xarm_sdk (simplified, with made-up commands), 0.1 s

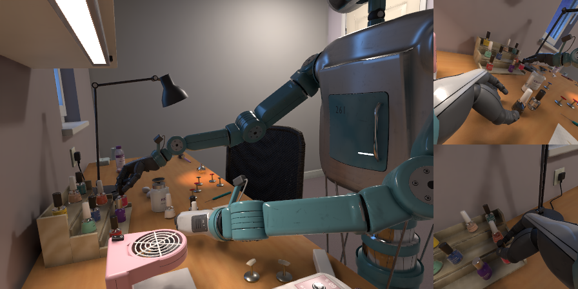R 765 -264 86, 50 64 -58, 76 -65 -5, 3, tips 15 33 124, 16 59 125, 7 45 63. L 576 -47 39, -15 -87 -47, -99 17 0, 29, tips 15 -16 124, 16 -77 126, 6 -43 74. Camera 668 566 339, -25 -95 -17, -96 26 -5
right.set_servo_cartesian([764.7, -263.9, 85.9, -174.9, -54.4, 45.6])
right.set_gripper_position(30)
right.move_thumb(15.3, 33.4, 123.8)
right.move_index(15.7, 59.0, 125.1)
right.move_middle(6.9, 44.7, 63.2)
left.set_servo_cartesian([576.4, -46.8, 39.2, 179.5, -62.0, -99.5])
left.set_gripper_position(259)
left.move_thumb(15.5, -15.8, 124.1)
left.move_index(15.5, -76.9, 125.6)
left.move_middle(6.4, -43.2, 74.2)

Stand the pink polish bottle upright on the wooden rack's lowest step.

right.set_servo_cartesian([765.4, -262.7, 79.1, -174.2, -55.0, 45.0])
right.set_gripper_position(0)
right.move_thumb(18.2, 52.9, 117.0)
right.move_index(18.7, 40.1, 117.4)
left.set_servo_cartesian([576.3, -46.7, 39.4, 179.5, -62.0, -99.5])
left.set_gripper_position(261)
left.move_thumb(15.6, -15.9, 124.1)
left.move_index(15.5, -77.0, 125.6)
left.move_middle(6.4, -43.8, 74.8)
